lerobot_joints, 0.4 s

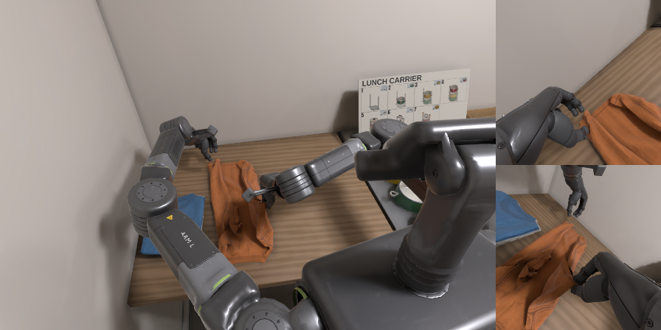R joints 93 7 -87 113 49 -102 103, 421 69 105, 4 4 -100, 100 -4 4, 0, tips 14 39 125, 22 48 125, 7 48 126, -10 43 56, -22 42 51. L joints 98 26 -100 46 117 -48 -14, 712 172 87, -6 -18 -98, -88 47 -4, 28, tips 15 -26 124, 24 -68 125, 6 -68 125, -9 -40 66, -21 -39 60. Torso joints 221. Base. Camera -64 265 764, 69 -20 -69, -32 -95 -4
{"right_j1.pos": 93.1, "right_j2.pos": 7.4, "right_j3.pos": -87.1, "right_j4.pos": 113.4, "right_j5.pos": 49.2, "right_j6.pos": -102.3, "right_j7.pos": 103.2, "right_grip.pos": 0, "right_thumb_x.pos": 14.3, "right_thumb_y.pos": 39.0, "right_thumb_z.pos": 125.1, "right_index_x.pos": 22.1, "right_index_y.pos": 47.6, "right_index_z.pos": 124.8, "right_middle_x.pos": 7.4, "right_middle_y.pos": 47.9, "right_middle_z.pos": 125.7, "right_ring_x.pos": -10.4, "right_ring_y.pos": 43.2, "right_ring_z.pos": 56.0, "right_little_x.pos": -22.0, "right_little_y.pos": 41.7, "right_little_z.pos": 50.8, "left_j1.pos": 98.1, "left_j2.pos": 26.1, "left_j3.pos": -100.4, "left_j4.pos": 45.9, "left_j5.pos": 117.3, "left_j6.pos": -47.6, "left_j7.pos": -14.2, "left_grip.pos": 29, "left_thumb_x.pos": 15.2, "left_thumb_y.pos": -25.7, "left_thumb_z.pos": 123.8, "left_index_x.pos": 24.1, "left_index_y.pos": -68.2, "left_index_z.pos": 125.5, "left_middle_x.pos": 6.5, "left_middle_y.pos": -68.2, "left_middle_z.pos": 125.1, "left_ring_x.pos": -9.5, "left_ring_y.pos": -39.9, "left_ring_z.pos": 66.4, "left_little_x.pos": -21.0, "left_little_y.pos": -38.7, "left_little_z.pos": 60.0, "t1.pos": 221.3, "forward.pos": 0.0, "left.pos": 0.0, "turn_left.pos": 0.0}

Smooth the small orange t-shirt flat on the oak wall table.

{"right_j1.pos": 95.2, "right_j2.pos": 9.5, "right_j3.pos": -90.1, "right_j4.pos": 115.7, "right_j5.pos": 51.3, "right_j6.pos": -101.5, "right_j7.pos": 104.6, "right_grip.pos": 0, "right_thumb_x.pos": 17.8, "right_thumb_y.pos": 63.6, "right_thumb_z.pos": 114.9, "right_index_x.pos": 19.8, "right_index_y.pos": 37.2, "right_index_z.pos": 120.3, "right_middle_x.pos": 4.8, "right_middle_y.pos": 37.3, "right_middle_z.pos": 119.5, "right_ring_x.pos": -10.5, "right_ring_y.pos": 43.5, "right_ring_z.pos": 55.9, "right_little_x.pos": -21.6, "right_little_y.pos": 41.7, "right_little_z.pos": 50.7, "left_j1.pos": 97.9, "left_j2.pos": 26.0, "left_j3.pos": -100.3, "left_j4.pos": 45.6, "left_j5.pos": 117.4, "left_j6.pos": -47.6, "left_j7.pos": -14.4, "left_grip.pos": 28, "left_thumb_x.pos": 15.3, "left_thumb_y.pos": -25.6, "left_thumb_z.pos": 123.8, "left_index_x.pos": 24.1, "left_index_y.pos": -68.3, "left_index_z.pos": 125.5, "left_middle_x.pos": 6.5, "left_middle_y.pos": -68.3, "left_middle_z.pos": 125.1, "left_ring_x.pos": -9.6, "left_ring_y.pos": -40.6, "left_ring_z.pos": 65.7, "left_little_x.pos": -20.7, "left_little_y.pos": -38.7, "left_little_z.pos": 59.9, "t1.pos": 222.1, "forward.pos": 0.0, "left.pos": -0.1, "turn_left.pos": 0.0}
